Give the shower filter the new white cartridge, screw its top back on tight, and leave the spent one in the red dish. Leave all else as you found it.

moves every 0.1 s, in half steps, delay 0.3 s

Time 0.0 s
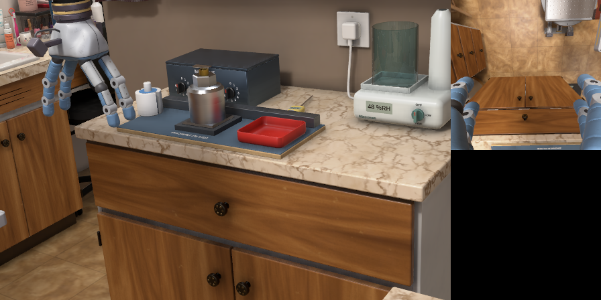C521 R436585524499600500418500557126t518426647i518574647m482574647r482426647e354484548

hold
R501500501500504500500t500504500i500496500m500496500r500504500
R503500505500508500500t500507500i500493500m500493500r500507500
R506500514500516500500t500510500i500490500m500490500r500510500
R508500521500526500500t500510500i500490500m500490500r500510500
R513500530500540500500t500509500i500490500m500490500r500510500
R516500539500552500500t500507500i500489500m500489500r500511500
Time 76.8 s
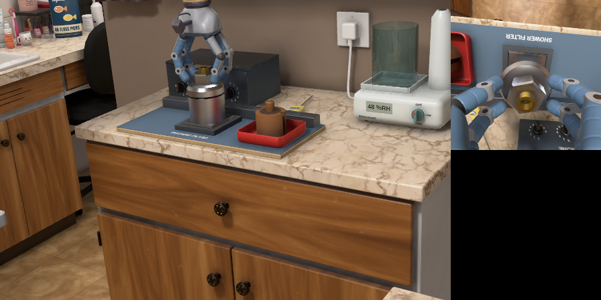C521 R479599624500600500409500542055t519465646i518535647m482536647r482464647e401506581

hold
Rt500501500i500498500m500498500r500502500
Rt500505500i500495500m500495500r500505500
Rt500508500i500491500m500491500r500509500
Rt500511500i500489500m500489500r500511500
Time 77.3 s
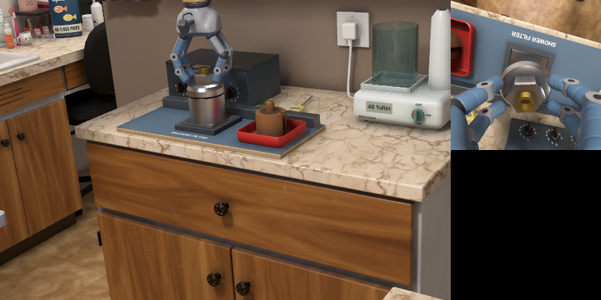C521 R479599624500600500405500533055t519465646i518535647m482536647r482464647e401506581

Rt500511500i500488500m500488500r500512500
Rt500504500i500494499m500494499r500507499
Rt500515495i500478492m500478492r500522492
Rt500525489i500464482m500464482r500536482
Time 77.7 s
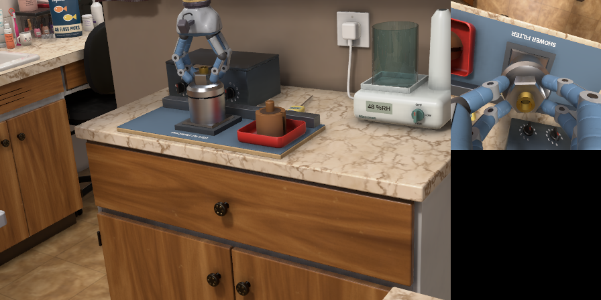C521 R479599624500600500405500533036t519474646i518526647m482526647r482474647e401506581

R500500500500502500500t500528486i500461479m500461479r500540478
R500498500500518500500t499526488i500464481m500464481r500537480
R500500500500536500500t499524489i500466483m500466483r500535482
R500500500500558500500t499522490i500467484m500468484r500534483
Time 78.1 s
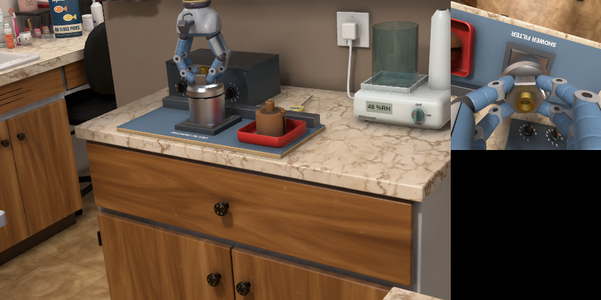C521 R479599624500600500406500533024t519480646i518520645m482520645r482479646e401506581

R500500500500578500500i500468485m500468485r500533484
R500500500500596500500t499521491i500469485m500469485r500532485
R500500500500606500500
R500500500501610501500m500470486r500531485
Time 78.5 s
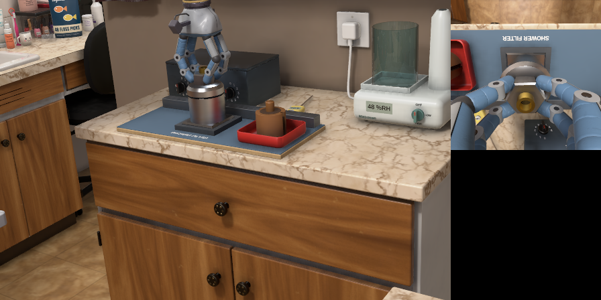C521 R479599624500600500421500561024t519480645i518520645m482520645r482480646e401506582

R500500500501612501500i500470486
R500500500500614500500
R500500500500614500500
R500500500501612501500
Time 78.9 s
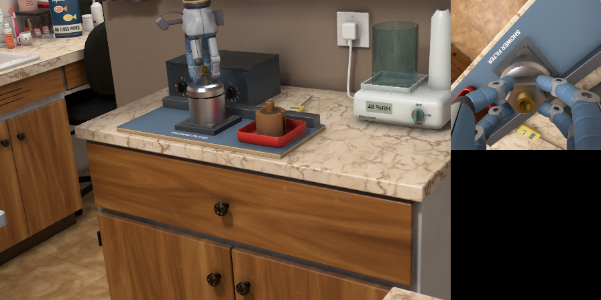C521 R479599624500600500486500599024t519480645i518520645m482520645r482480646e401506582

R500500500501612501500
R500500500500612500500
R500500500500612500500
R500500500503612500500
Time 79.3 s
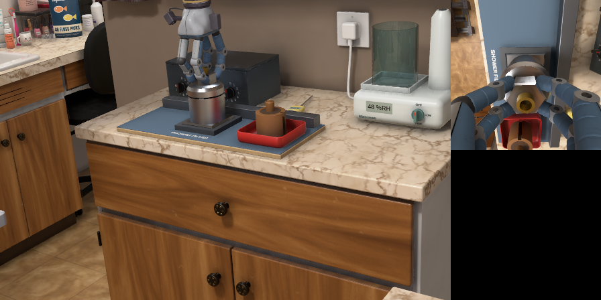C521 R480599624500600500564500577024t519480645i518520645m482520645r482480646e401506582

R500500500503614500500
R500500500500614500500
R500500500500612500500
R500500500501612501500
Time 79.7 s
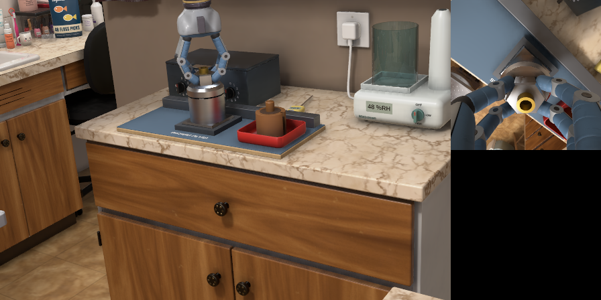C521 R480599624500600500600500505024t519480645i518520645m482520645r482480646e401506582

R500500500503612500500
R500500500500612500500
R500502500500612500500
R500502500500614500500
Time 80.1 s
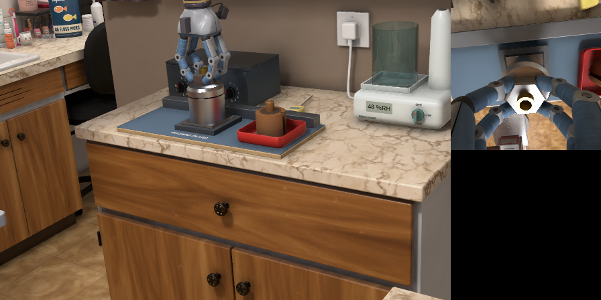C521 R480599624500600500571500430024t519480645i518520645m482520645r482480646e401506582

R500502500501614499500
R500502500501612499500
R500502500501608501500
R500500500501590501500
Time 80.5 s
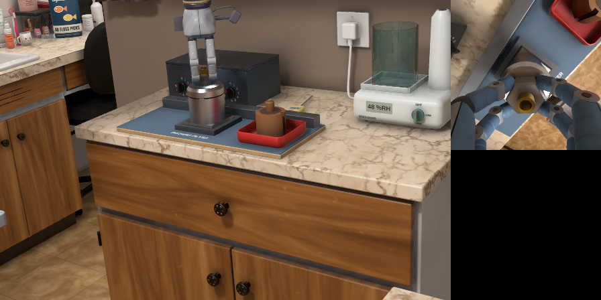C521 R480599624500600500496500400024t519480645i518520645m482520645r482480646e401506582

R500500500500566500500
R500502500500536500500
hold
hold
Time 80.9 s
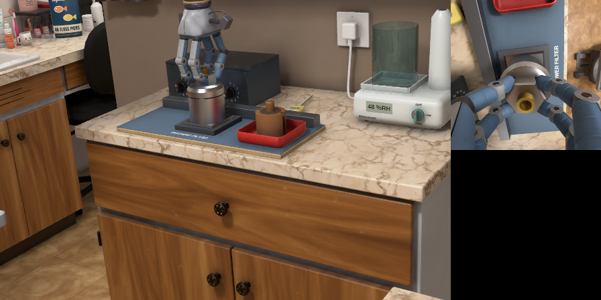C521 R479599624500600500431500427024t519480645i518520645m482520645r482480646e401506582

R500500500t499516494i500477491m500477491r500524491
R500500500499498499500t500505499i500492498m500492498r500509498
R500500500499496499500t500499500i500500501m500500501r500500501
R500500500500494500500i500501500m500501500r500500499
R500500500500492500500t500499499r500500499
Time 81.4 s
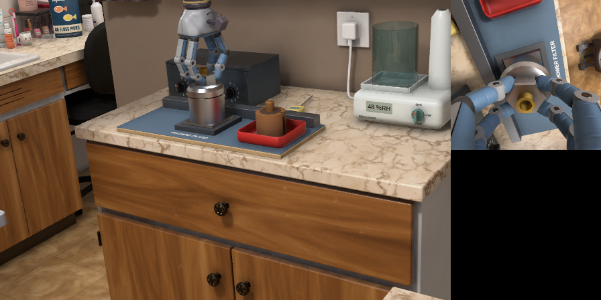C521 R479599624500600500424500434024t519480645i518520645m482520645r482479646e401506582

R500502500500486500500i500500499m500501499r500500499
R500500500500468500500t500497500i500502500m500503500r500498500
R500500500500448500500t499492501i500507500m500508500r500493500
R500500500500422500500t499488501i500512500m500513500r500488500
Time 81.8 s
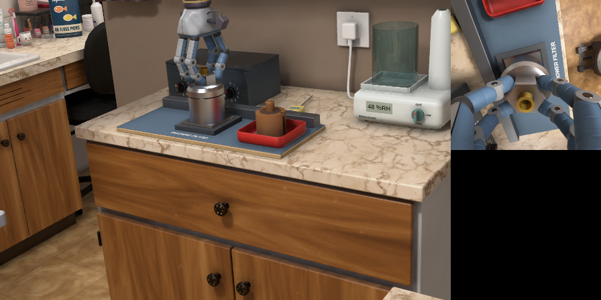C521 R479599624500600500427500432029t519478646i518523646m482522646r482477646e401506582

R500500500500402500500i500513500m500511501r500488500
R500500500500392500500i500508500r500493500
R500500500501388499500i500503500r500498500
R500500500501388499500
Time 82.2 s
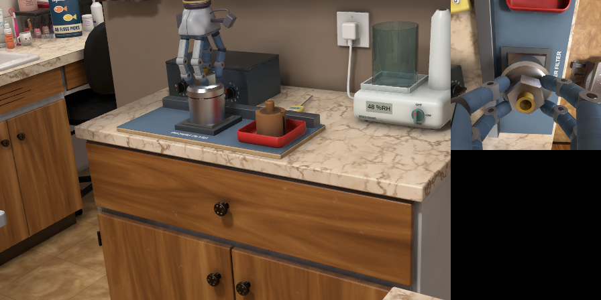C521 R479599624500600500457500410042t519470646i518529646m482529646r482471646e401506582

R500500500499390499500
R501500501499390499500
R500500500500388500500
R500500500500388500500
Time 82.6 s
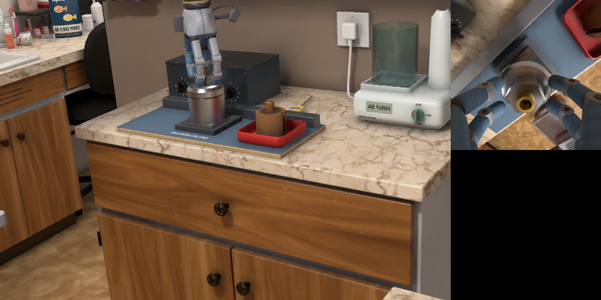C521 R479599624500600500536500407055t518465646i518536646m482535647r482464646e401506581

R500500500500390500500
R500500500499390499500
R500500500499388499500
R500500500500388500500
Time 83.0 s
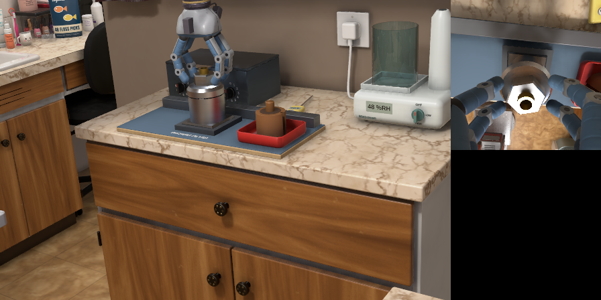C521 R479599624500600500593500463055t518465646i518536646m482535647r482464646e401506582

R500500500500390500500
R500500500499390499500
R500500500499388499500
R500500500500388500500
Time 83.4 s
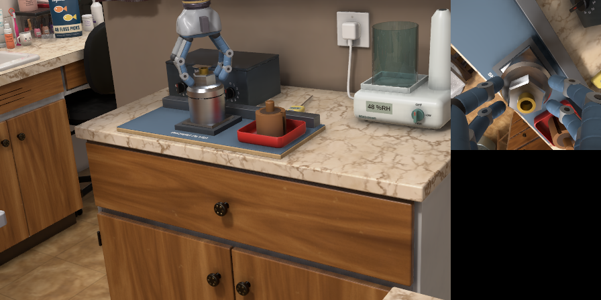C521 R479599624500600500590500543055t518465646i518536646m482535647r482464646e401506582

R500500500500392500500
R500500500499412499500
R500500500499436499500
R500500500500464500500
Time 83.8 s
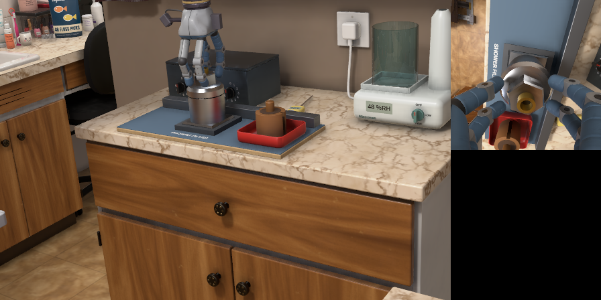C521 R479599624500600500531500595055t518465646i518536646m482535647r482464646e401506581

hold
hold
hold
Rt500503501i500497501m500496500r500503501
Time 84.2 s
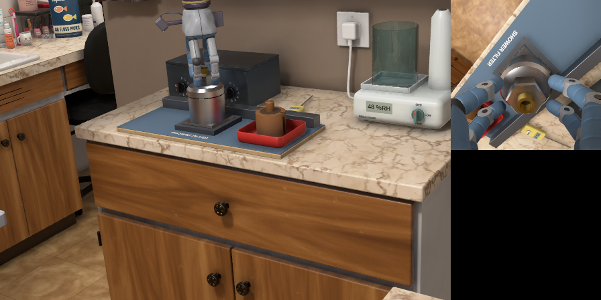C521 R479599624501600500482500598055t518465646i518536646m482535647r482464646e401506581

Rt500506501i500493501m500493500r500507501
Rt500510500i500490500m500490500r500510500
Rt500511500i500488500m500488500r500511500
Rt500506500i500489500m500494500r500511500
Rt500505500i500494500m500494500r500505500
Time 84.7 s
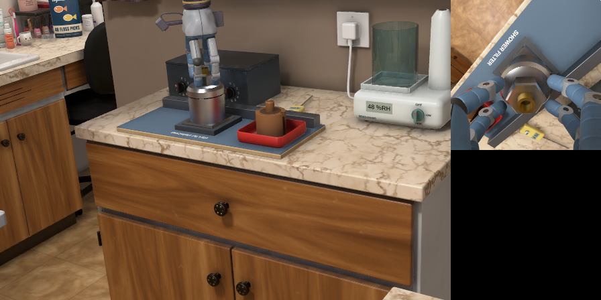C521 R479599624501600500481500598050t518468647i518534647m482533647r482466647e401506581

Rt500502499i500499499m500498499r500501499
Rt500511496i500485494m500484494r500514494
Rt500520492i500472488m500472488r500527488
Rt500523490i500468485m500468485r500531485
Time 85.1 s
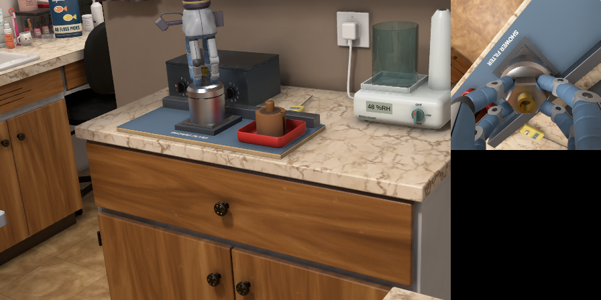C521 R479599624501600500481500598029t518477647i518523647m482523647r482477647e401506581

R500498500500510500500
R500498500500526500500t500521491i500471486m500470486r500529487
R500500500500546500500t500520492i500472487m500471487r500528488
R500500500500568500500i500472488
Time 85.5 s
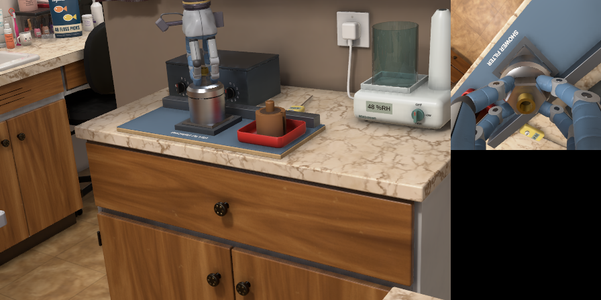C521 R479600624500600500482500598024t519480646i518520646m482521646r482479645e401506581

R500500500500586500500
R500500500501598501500t499519492i500473488m500472488r500526489
R500500500501604501500m500473488
R500500500500606500500i500474489
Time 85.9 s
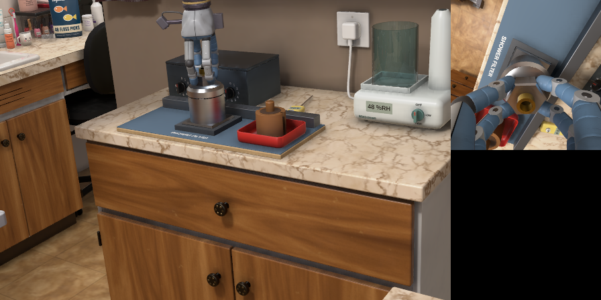C521 R479600624501600500522500598024t519480646i518520646m482521646r482480645e401506582

R500500500500606500500t500518493
R500498500501606501500
R500500500501606501500
R500500500500606500500
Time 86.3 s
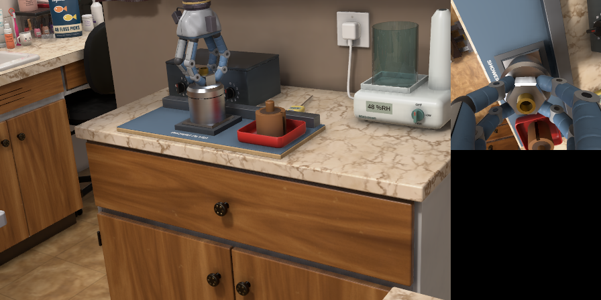C521 R479600624501600500583500556025t519480646i518520646m482521646r482480645e401506582

R500500500500606500500
R500498500501606501500
R500498500501606501500
R500500500500606500500r500525490
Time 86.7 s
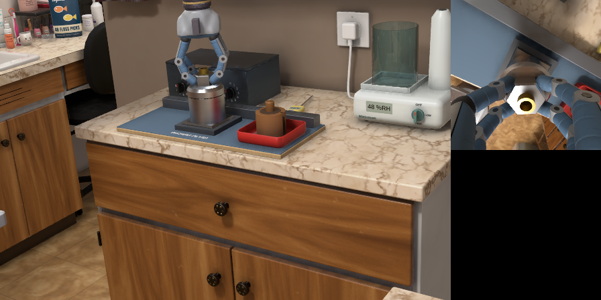C521 R479600624500600500598500481025t519480646i518520646m482521646r482480645e401506582

R500500500500606500500
R500498500501606499500
R500498500501606499500
R500500500500606500500
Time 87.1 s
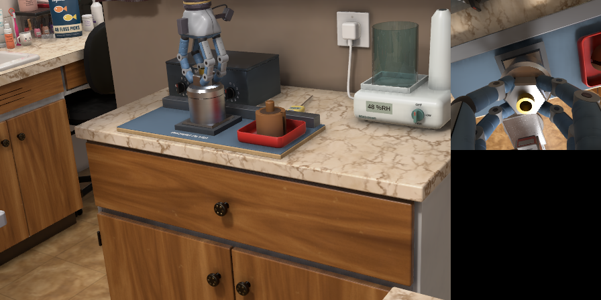C521 R480600624500600500557500418025t519480646i518520646m482521646r482479645e402507582

R500500500501606501500
R500498500501606501500
R500498500500594500500
R500498500500576500500i501475489m501474489r501525490
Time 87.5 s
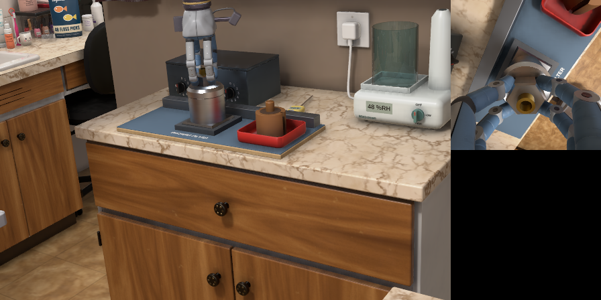C521 R480600624500600500482500402025t519480646i518520646m482521646r482479645e401507582

R500498500500550500500
R500498500500522500500
hold
hold
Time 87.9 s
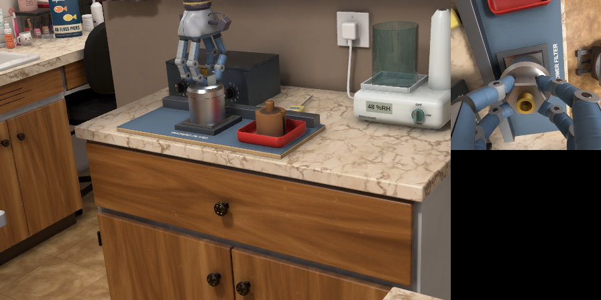C521 R479600624500600500428500431025t519480646i518520646m482520646r482479646e402507582

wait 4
R500496500
hold
hold
Rt499510497i501487496m501486496r501513496
R500496500501498499500t499500500i500499500m500499500r500501500
Rt500499500i500501500m500501500r500499500
R500496500500496500500
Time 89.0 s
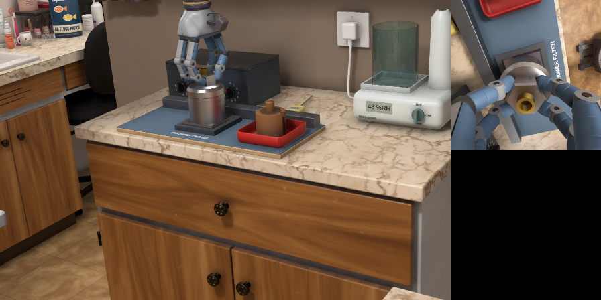C521 R479600624500600500424500434025t519480646i518520646m482520646r482479646e402507582

R500498500499490499500t500500499i500500499m500500499r500500499
R500498500499484499500t500500499i500501499m500501499r500500499
R500498500500470500500t500495500i500504500m500504500r500496500
R500500500500450500500t500490500i500510500m500510500r500491500
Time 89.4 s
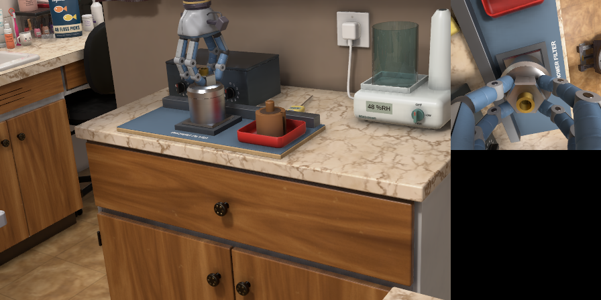C521 R480599624500600500426500432029t519477646i518523646m482523646r482477646e401506582

R499500499500422500500t500488500i500513500m500513500r500487500
R500502500500400500500t500491500i500509500m500510500r500491500
R500500500500392500500m500505501
R500500500499390499500i500501501r500499501
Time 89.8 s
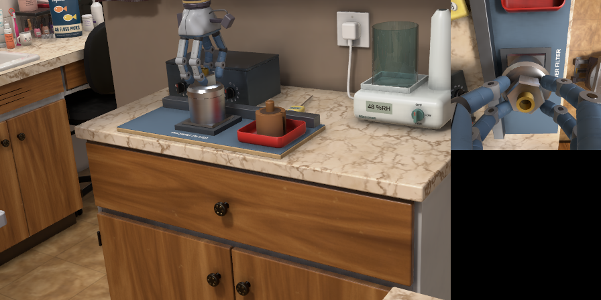C521 R480599624501600500449500414042t519471646i518529646m482528646r482471646e401506582

R500500500499388499500
R500502500500388500500
R500500500500390500500
R500500500499390499500
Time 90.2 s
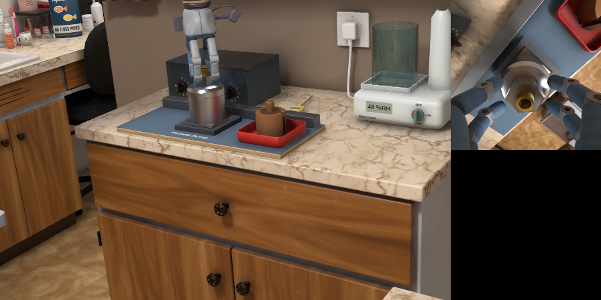C521 R479599624501600500526500403055t519464646i518535646m482536647r482464646e401506582

R500500500499388499500
R500500500500388500500
R500500500500390500500
R500500500500390500500
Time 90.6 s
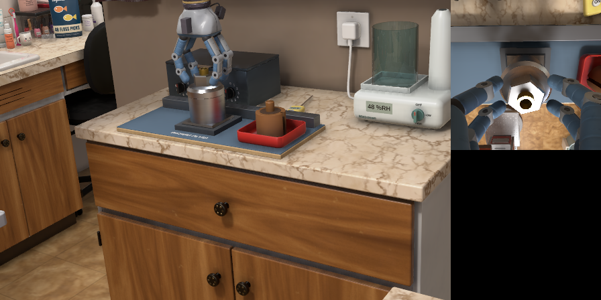C521 R479599624501600500588499453055t519464646i518535647m482536647r482464647e401506582

R500500500499388499500
R500500500499388499500
R500500500499390499500
R500500500500390500500
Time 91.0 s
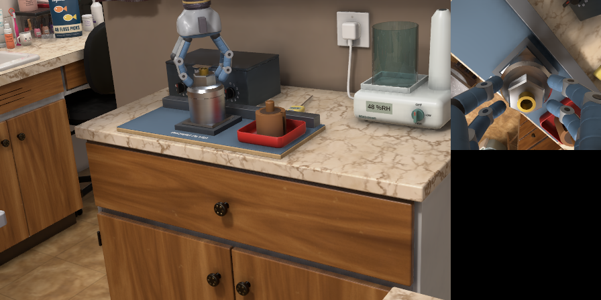C521 R479599624500600500595500533055t519464646i518535647m482536647r482464647e401506582

R500500500499388501500
R500500500497392500500
R500500500499412499500
R500500500500436500500
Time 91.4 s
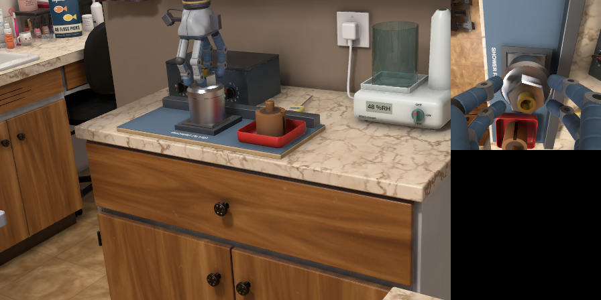C521 R479599624500600500541499591055t519464646i518535647m482536647r482464647e401506582

R500500500500464500500
hold
hold
hold
